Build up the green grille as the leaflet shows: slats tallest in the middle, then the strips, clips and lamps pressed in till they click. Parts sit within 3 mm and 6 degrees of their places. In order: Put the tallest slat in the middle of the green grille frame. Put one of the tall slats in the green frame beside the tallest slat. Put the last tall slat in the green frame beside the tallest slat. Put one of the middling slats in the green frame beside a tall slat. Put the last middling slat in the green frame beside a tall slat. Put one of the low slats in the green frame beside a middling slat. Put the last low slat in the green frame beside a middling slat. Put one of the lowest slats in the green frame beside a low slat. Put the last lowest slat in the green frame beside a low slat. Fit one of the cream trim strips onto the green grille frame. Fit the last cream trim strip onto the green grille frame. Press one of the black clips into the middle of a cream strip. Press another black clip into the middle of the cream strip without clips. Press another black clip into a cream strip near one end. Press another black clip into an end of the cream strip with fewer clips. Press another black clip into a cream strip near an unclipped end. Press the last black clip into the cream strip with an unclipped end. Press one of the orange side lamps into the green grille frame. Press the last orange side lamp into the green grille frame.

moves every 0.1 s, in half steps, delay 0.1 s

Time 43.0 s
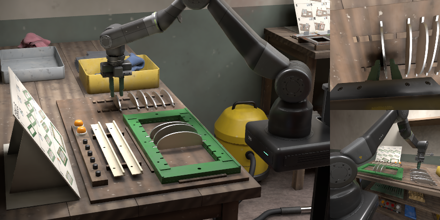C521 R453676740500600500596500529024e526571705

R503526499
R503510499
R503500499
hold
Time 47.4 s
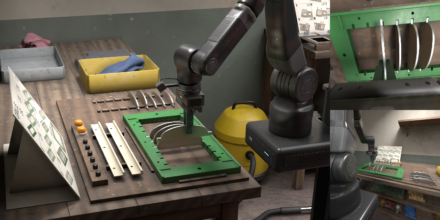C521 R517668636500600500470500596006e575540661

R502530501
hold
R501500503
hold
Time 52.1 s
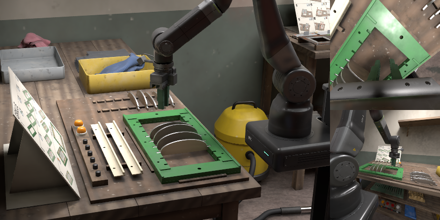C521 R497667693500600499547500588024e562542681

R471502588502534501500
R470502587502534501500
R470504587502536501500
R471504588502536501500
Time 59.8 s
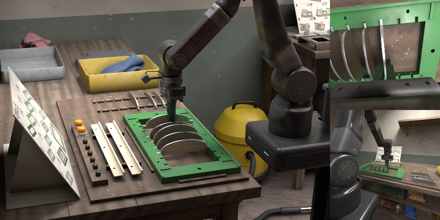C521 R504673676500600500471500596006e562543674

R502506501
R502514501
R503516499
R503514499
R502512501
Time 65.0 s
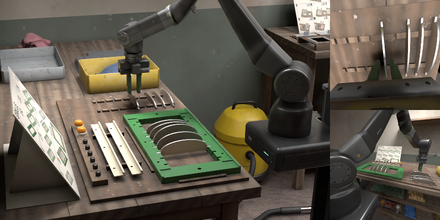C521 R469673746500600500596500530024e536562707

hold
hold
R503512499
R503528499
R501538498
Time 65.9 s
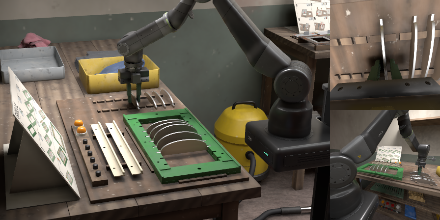C521 R469682745500600500595500530024e532566708

R503500499500500500477
hold
hold
hold
hold
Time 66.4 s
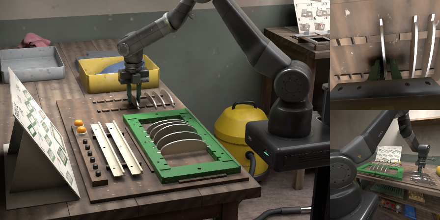C521 R469683745500600500595500530024e532566709

hold
R503496499
R503486499
R503474499
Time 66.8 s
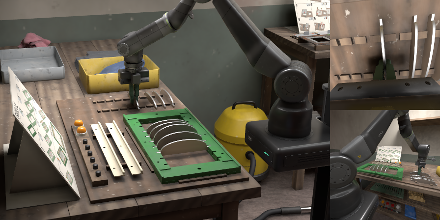C521 R469683745500600500596500530006e532566709

R503460499
R501450498
R502444496
R506444492500498500500
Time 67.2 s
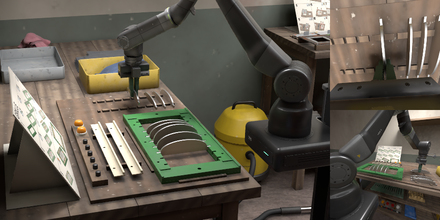C521 R469676745500600500595500530006e535563708

R515454469500490500500
R525468446500482500500
R533480423500474500500
R538486410500466500500
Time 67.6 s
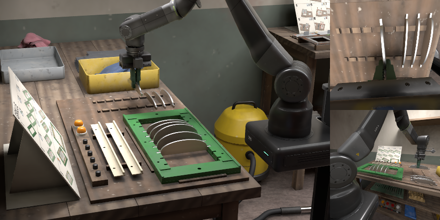C521 R472665739500600500593500537006e541556703

R542490405500464500500
R542494405500464500500
R542496405498464499500
R542496405498464499500
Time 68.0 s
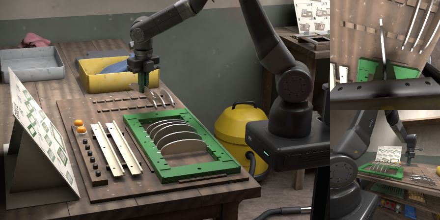C521 R480664718499600501580500560006e550549693

R542496405500464500500
R542496405500464500500
R542496405498464499500
R542496407498464499500
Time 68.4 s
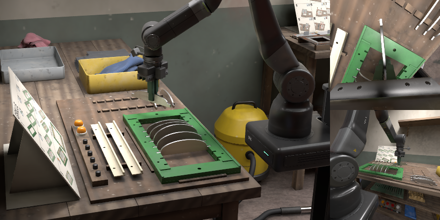C521 R489663697499600501560500580006e558544683

R542496407500464500500
R542496407500464500500
R542496407498466499500
R542496407498464499500
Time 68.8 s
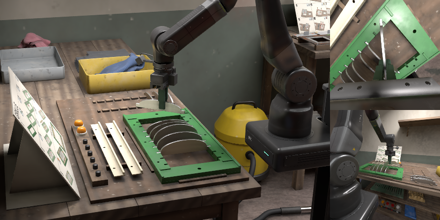C521 R497663679499600501538500592006e566541675

R542496407498464499500
R541496404498464499500
R541496404500464500500
R540498406500464500500
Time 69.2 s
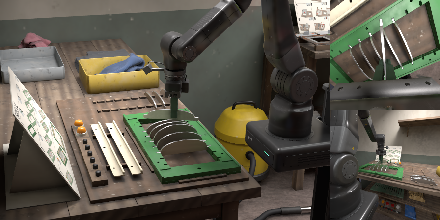C521 R507662655500600500508500600006e573539669

R539500408498466499500
R537504412498466499500
R532512425498472499500
R526520439498478499500
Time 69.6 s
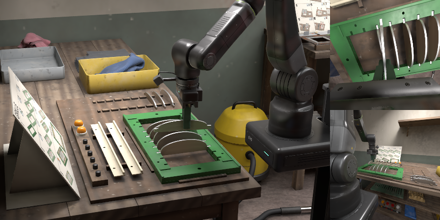C521 R515662637500600501484499599006e577539662

R515534465498488499500
R505546489
R500546500
R499536502
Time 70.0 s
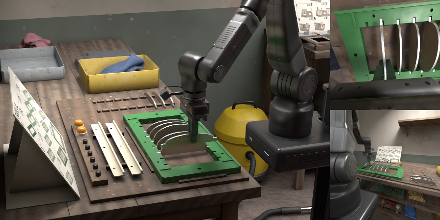C521 R520670626500600500471500596006e574542654

R501518503
hold
hold
R502498501
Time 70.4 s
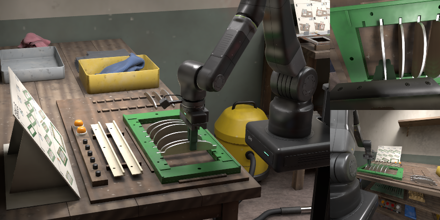C521 R520675626500600500471500596006e571544652

hold
hold
R501500503
R500500504
hold
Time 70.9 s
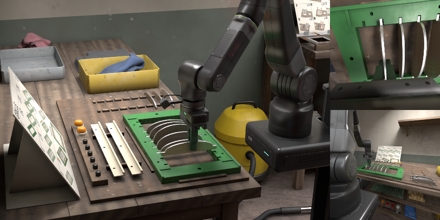C521 R520675626500600500471500596006e571544652

hold
hold
R502506501
R502512501
R500514500
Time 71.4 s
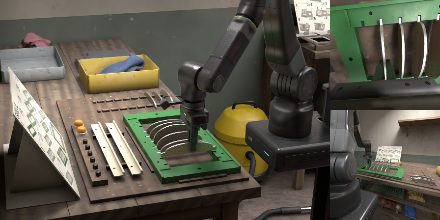C521 R520677626500600500471500596006e570544652

R499514502
R501514503
R502512501
R502506501
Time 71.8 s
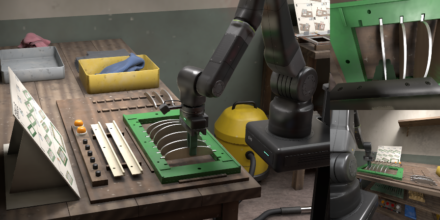C521 R520680626500600500471500596006e568546650

hold
hold
R501500503500500500510
R501500503500500500507
hold
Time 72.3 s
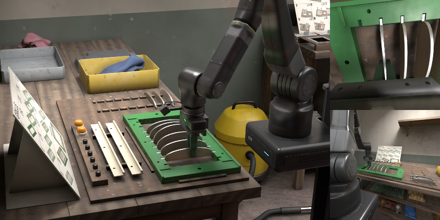C521 R519681626500600500471500596006e568546649

R502498501
R502496501
R502488501
R502476501500500500511
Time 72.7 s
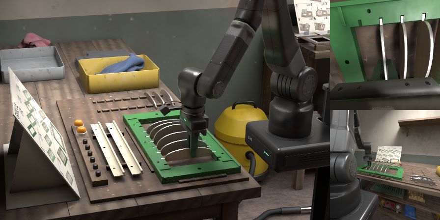C521 R520680626500600500471500596013e568546649

R501460503
R501450503
R500448504
R499454513500502500500
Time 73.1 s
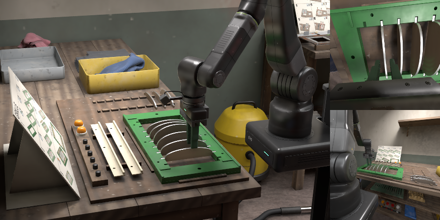C521 R520671626500600500471500596024e572543653

R495466543500514500500
R490480574500526500500
R488492595500532500500
R487498603500534500500
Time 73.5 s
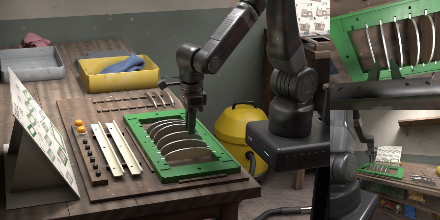C521 R518665638500600500484500599024e577539661

R487502607502536501500
R487504607502538501500
R487504607502538501500
R487504607502536501500
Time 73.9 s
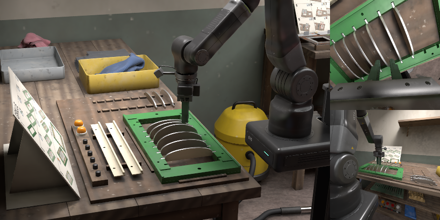C521 R515665658500600500508500600024e576538670

R487504607502536501500
R485504607502538501500
R485506607502538501500
R485506607502536501500
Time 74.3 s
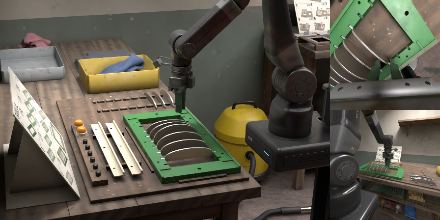C521 R511666685500600500540500592024e573538678

R487506607500536500500
R487506607500538500500
R485504607503538499500
R485504607503536499500
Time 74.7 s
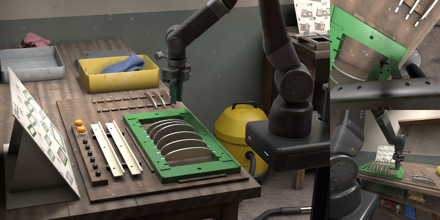C521 R508668709500600499564501577024e567540687

R485506607502536501500
R485506607502538501500
R486506605502538501500
R487506603502536501500
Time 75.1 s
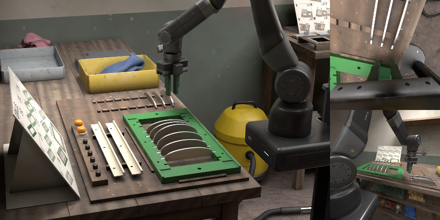C521 R505669732500600499583500555024e561543698

R488508595503532499500
R489512582503528499500
R492514560502522501500
R498514536502516501500
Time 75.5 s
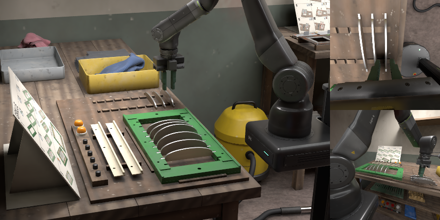C521 R502672752500600500594500534024e555549709

R500508515
hold
hold
hold
hold
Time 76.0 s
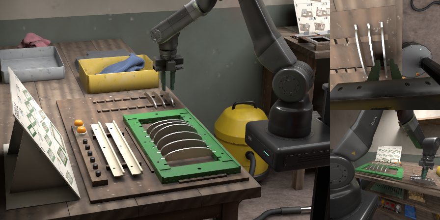C521 R502673756500600500595500530024e553551712

hold
R502498496
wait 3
R503514499
R501530498
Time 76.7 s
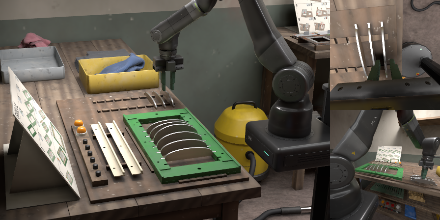C521 R501673755500600501595500530024e553551712

R501538498
R502538496
R503526497
R503510499
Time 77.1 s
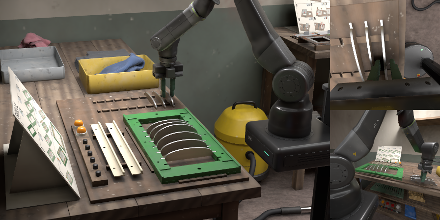C521 R501681755500600500595500530024e548554714

hold
hold
R501498498500500500477
hold
hold
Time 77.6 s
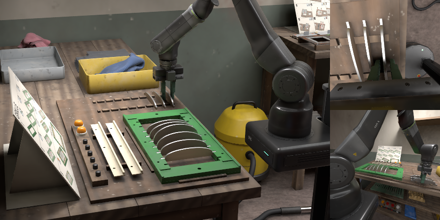C521 R501683755500600501595500530024e547555714

hold
hold
hold
R502496501
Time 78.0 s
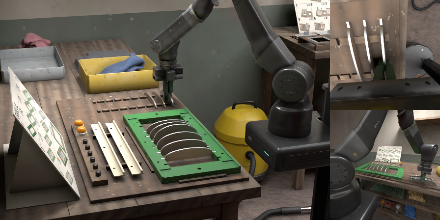C521 R501683755500600501595500530006e547555714

R502486501
R503476499
R502466496
R501462492
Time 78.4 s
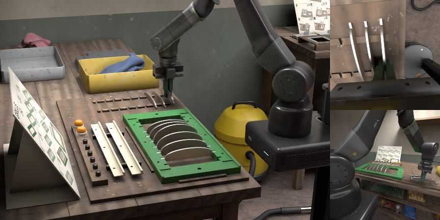C521 R502679755500600500595500530006e549554713

R503468473500496500500
R502478455500488500500
R501486451500478500500
R501490451500468500500
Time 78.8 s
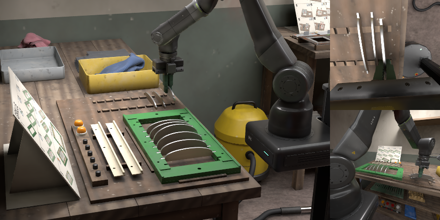C521 R501673749500600501593500536006e553550709

R501494451498464499500
R501496451498464499500
R501496452499464502500
R501496451499462502500
